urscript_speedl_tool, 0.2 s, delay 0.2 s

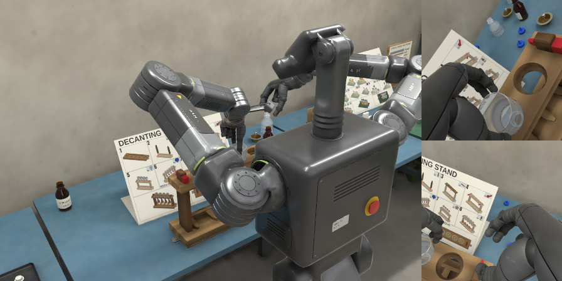R 176 563 1317, -35 91 -23, -56 0 83, 40, tips 15 19 124, 24 74 125, 6 74 125, -10 40 66, -22 39 59. L 61 655 1233, 0 100 -2, 6 -2 -100, 60, tips 15 -6 125, 24 -81 126, 6 -81 126, -10 -43 56, -22 -42 51. Base. Camera 910, -2 45 89, 100 4 0

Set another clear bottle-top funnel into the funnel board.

speedl(in_tool([0.000, 0.000, 0.000, 0.00, 0.00, 0.00]), a=5) # right
rq_move(151) # right
set_thumb([0.000, 0.000, 0.000]) # right
set_index([0.000, 0.000, 0.000]) # right
set_middle([0.000, 0.000, 0.000]) # right
set_ring([0.000, 0.000, 0.000]) # right
set_little([0.000, 0.000, 0.000]) # right
speedl(in_tool([0.000, 0.000, -0.029, 0.00, 0.00, 0.00]), a=5) # left
rq_move(63) # left
set_thumb([0.000, -0.008, 0.000]) # left
set_index([0.000, 0.000, 0.000]) # left
set_middle([0.000, 0.000, 0.000]) # left
set_ring([0.000, 0.000, 0.000]) # left
set_little([-0.006, 0.000, -0.002]) # left
set_base([0.000, 0.000, 0.00])
